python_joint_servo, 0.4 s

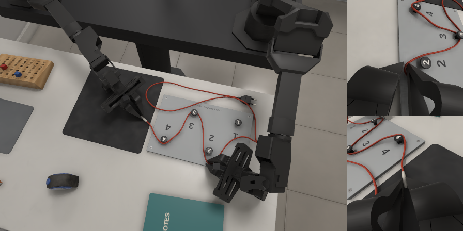R joints 54 69 31 5 35 170, 483 139 814, 37 60 -71, 87 -49 5, 6. L joints -4 55 55 35 87 65, 581 387 820, -20 -58 -79, -96 26 5, 8. Camera 707 329 1467, -35 -12 -93, -26 97 -3
right.servo_j([0.950, 1.211, 0.535, 0.083, 0.612, 2.961])
right.gripper.move(0.006)
left.servo_j([-0.061, 0.963, 0.954, 0.602, 1.522, 1.137])
left.gripper.move(0.008)

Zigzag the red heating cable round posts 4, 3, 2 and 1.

right.gripper.move(0.000)
left.servo_j([-0.063, 0.962, 0.958, 0.601, 1.532, 1.144])
left.gripper.move(0.018)
